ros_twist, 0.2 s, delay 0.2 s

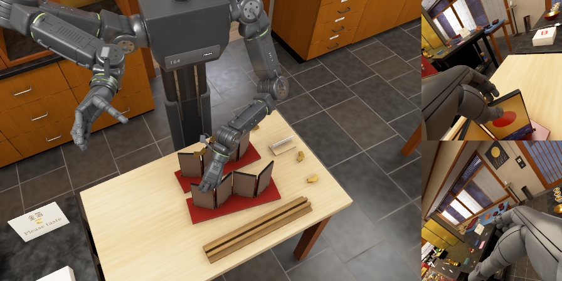R 529 -299 1468, 96 27 -12, 26 -96 -6, 81, tips 13 -10 103, 18 89 104, 3 90 105, -11 90 102, -24 88 86. L 451 -82 968, -4 -36 -93, -86 48 -15, 17, tips 12 -25 105, 20 -54 105, 6 -54 105, -8 -34 56, -18 -33 50. Base. Camera 1019 -194 2011, -58 15 -80, 30 95 -4

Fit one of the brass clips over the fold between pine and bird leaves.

right_twist: {linear: {x: 0.000, y: -0.002, z: -0.001}, angular: {x: 0.00, y: 0.00, z: 0.00}}
right_gripper: {position: 0.081}
right_thumb: {thumb_x: 0.000, thumb_y: 0.000, thumb_z: 0.000}
right_index: {index_x: 0.000, index_y: 0.000, index_z: 0.000}
right_middle: {middle_x: 0.000, middle_y: 0.000, middle_z: 0.000}
right_ring: {ring_x: 0.000, ring_y: 0.000, ring_z: 0.000}
right_little: {little_x: 0.000, little_y: 0.000, little_z: 0.000}
left_twist: {linear: {x: -0.069, y: 0.119, z: 0.091}, angular: {x: 0.10, y: -0.27, z: -0.60}}
left_gripper: {position: 0.030}
left_thumb: {thumb_x: 0.000, thumb_y: 0.012, thumb_z: 0.000}
left_index: {index_x: 0.000, index_y: -0.013, index_z: 0.000}
left_middle: {middle_x: 0.000, middle_y: -0.010, middle_z: 0.000}
left_ring: {ring_x: 0.000, ring_y: 0.000, ring_z: 0.000}
left_little: {little_x: 0.000, little_y: 0.000, little_z: 0.000}
cmd_vel: {linear: {x: 0.000, y: 0.000}, angular: {z: 0.00}}
